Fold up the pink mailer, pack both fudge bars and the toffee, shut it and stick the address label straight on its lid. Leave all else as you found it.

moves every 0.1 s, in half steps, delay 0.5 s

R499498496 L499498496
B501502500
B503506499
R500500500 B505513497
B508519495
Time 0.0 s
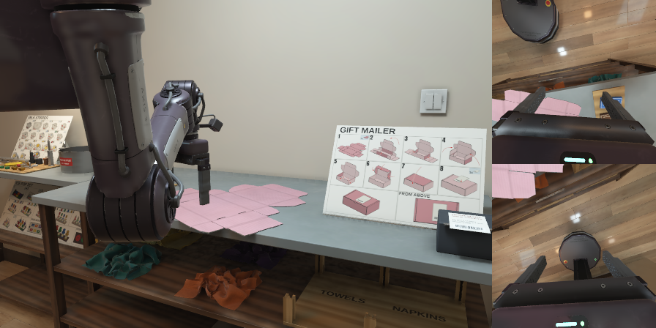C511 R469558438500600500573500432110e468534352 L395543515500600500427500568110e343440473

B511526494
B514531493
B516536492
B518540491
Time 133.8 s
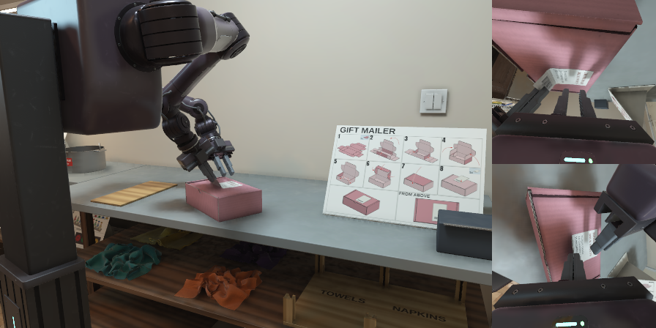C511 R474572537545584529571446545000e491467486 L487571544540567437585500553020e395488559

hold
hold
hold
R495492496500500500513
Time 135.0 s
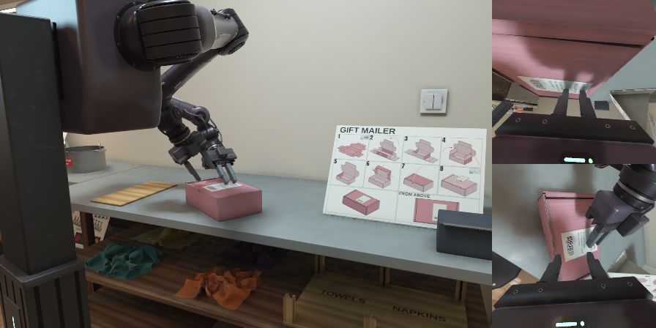C511 R468561527543586528573449545058e492460485 L488575544541566437585499553020e397490558

R545490404498500519500e596482414 L442504463
R553490412498500519500e607484388 L471518481
R564490417499498522500e606492357 L495526491
R565490424500498520500e589490340 L503526497
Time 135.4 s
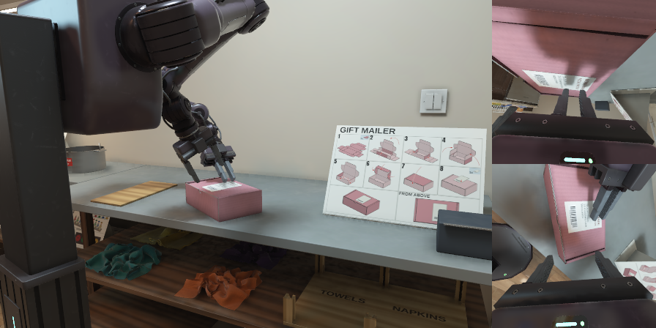C511 R477560509533590528578457546088e507449475 L485571541539567437585500553020e391488559

R537494451501500513500e546492393 L502514496
Re514498465 L495510498
R496498500500500500500
hold
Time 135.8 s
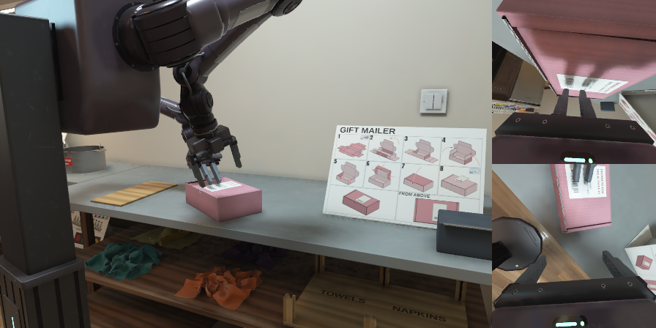C511 R488557489519594528583469547110e529445450 L476575536540567437585500553020e383490560

L494510499501500503500
L497510497
L497510497
hold
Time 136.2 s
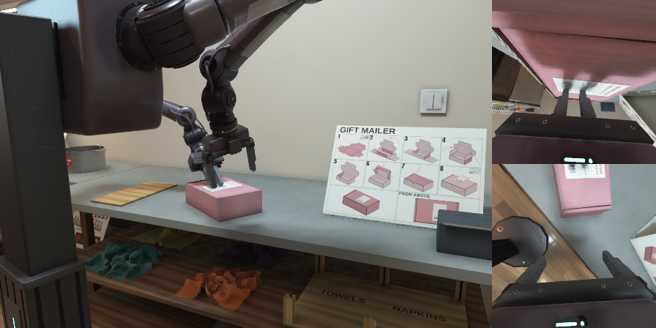C511 R493557483513595528584474547110e535444436 L477575536540566437585499553020e384491559

hold
R500500500
hold
hold
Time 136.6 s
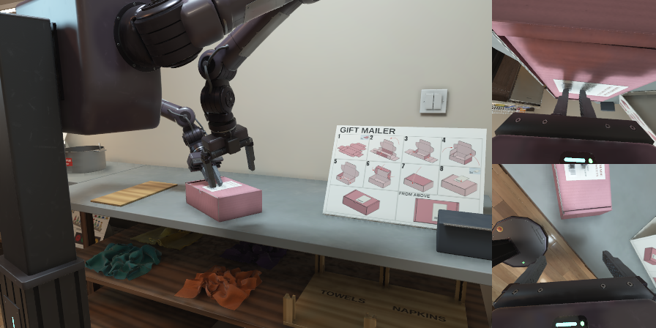C511 R493557483513595528584474547110e535444436 L477575536540566437585499553020e384491559

L483472514505498504527
L467438535508498506540
L450436559517498506540
L429462576525496507540e449450501
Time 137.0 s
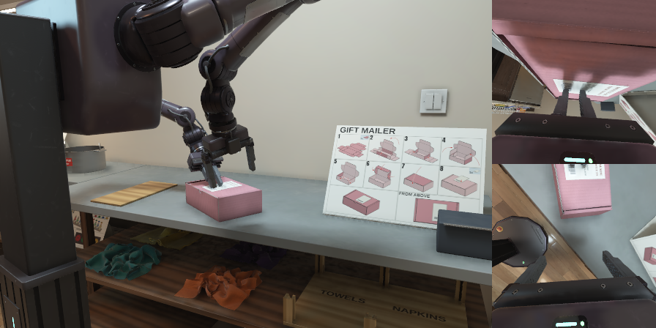C511 R493557483513595528584474547110e535444436 L477575536540566437585499553020e384491559

R497498497 L421474583529494509540e447456496
L421476583531494509540e450462495
L423476584531494509540e452468489
L422476586529494509540e456470487
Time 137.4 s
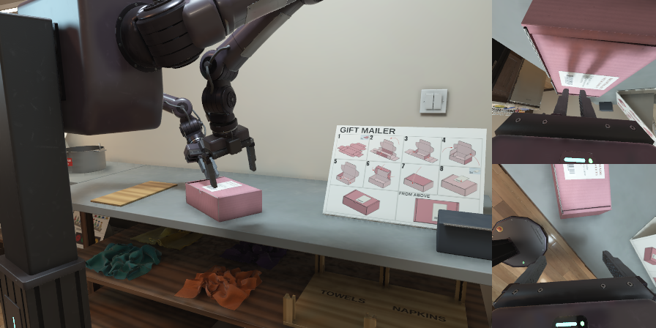C511 R493557483513595528584474547110e535444436 L470566544539572442584498554027e376483560

L420478585529496509500
L427476579529496509500
L455484546517496506500
L486494511
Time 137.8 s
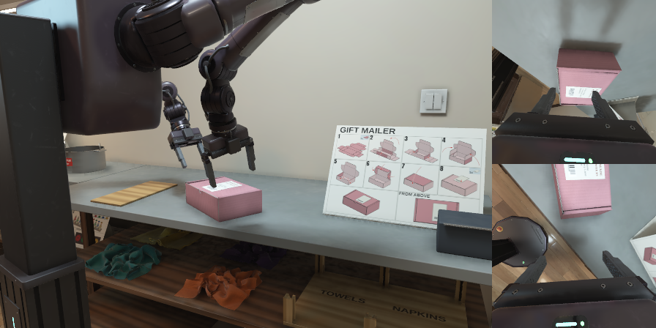C511 R493557483513595528584474547110e535444436 L453561563537585463582490557085e363475558

L503498499502500501500
hold
hold
hold
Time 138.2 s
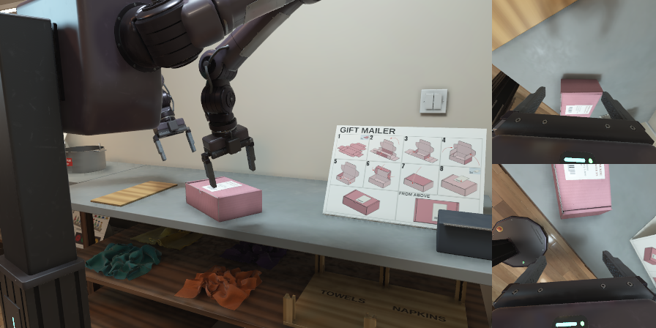C511 R493557483513595528584474547110e535444436 L438556579533592480580484558110e354471555

hold
hold
hold
hold
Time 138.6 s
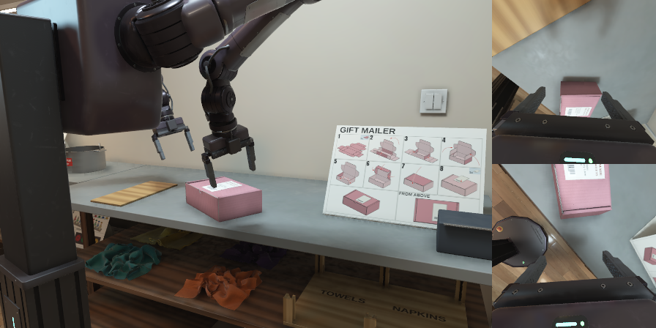C511 R493557483513595528584474547110e535444436 L439556580533592481580484557110e354471555

hold
L499500497
hold
hold
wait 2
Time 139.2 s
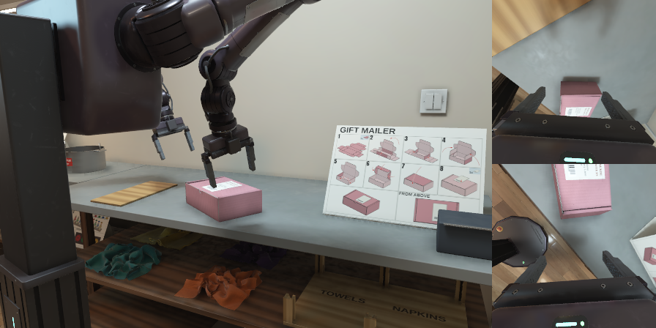C511 R493557483513595528584474547110e535444436 L439556580533592481580484557110e354471555

hold
hold
hold
hold
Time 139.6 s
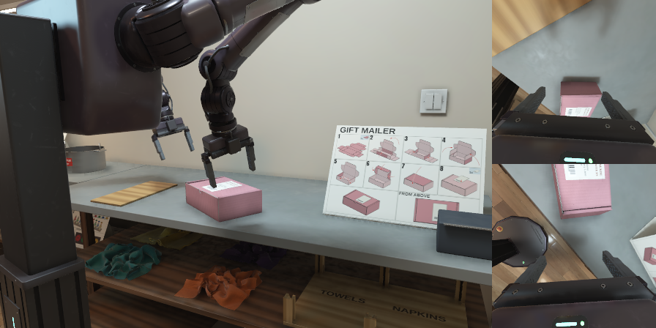C511 R493557483513595528584474547110e535444436 L438557580533592480580484557110e354471555

done
